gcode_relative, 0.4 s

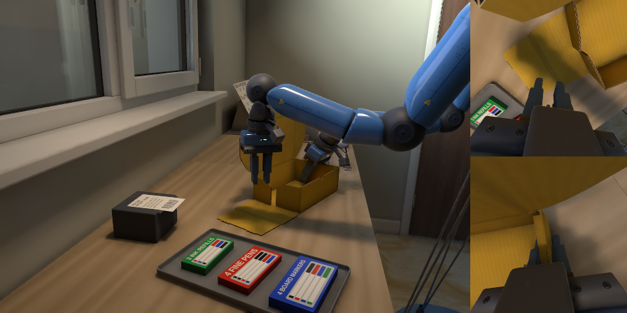R 540 -2 24, 44 -6 -90, -15 -99 0, 14. L 544 317 112, 0 -3 -100, -74 -67 2, 20. Base. Camera 140 1096 414, 51 -82 -27, -85 -53 1

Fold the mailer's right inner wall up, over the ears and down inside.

T1 G91 G1 X0.0 Y0.0 Z0.0 A0.0 B0.0 C0.0 S9.6
T2 G91 G1 X13.9 Y71.2 Z-36.3 A1.5 B0.4 C34.9 S14.4
